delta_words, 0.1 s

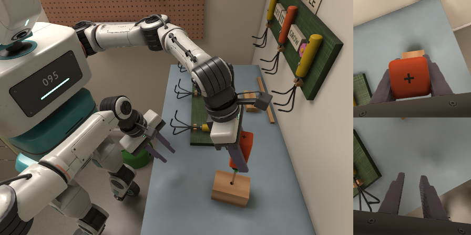R -60 595 413, 41 91 9, -68 37 -63, 30. L 150 481 312, 37 92 -12, -30 0 -95, 42. Base. Camera 1545, -3 71 70, 100 5 0

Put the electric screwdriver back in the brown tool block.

R right 0 L down 27 tipaway 0 close 10 B500500500
